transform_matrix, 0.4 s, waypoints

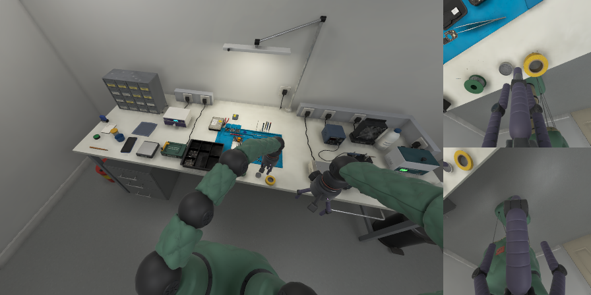R 379 -291 294, 0 0 -100, 0 -100 0, 102. L 626 -142 89, -1 1 -100, 1 -100 -1, 33. Camera 50 12 956, 62 13 -77, 20 -98 0
right matrix: 1.000 0.000 -0.001 0.379 0.000 -1.000 0.001 -0.291 -0.001 -0.001 -1.000 0.294; gripper: 0.102
left matrix: 1.000 0.009 -0.006 0.626 0.009 -1.000 0.006 -0.142 -0.006 -0.006 -1.000 0.089; gripper: 0.033

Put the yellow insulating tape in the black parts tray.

left matrix: 1.000 0.008 -0.001 0.627 0.008 -1.000 0.000 -0.172 -0.001 0.000 -1.000 0.043
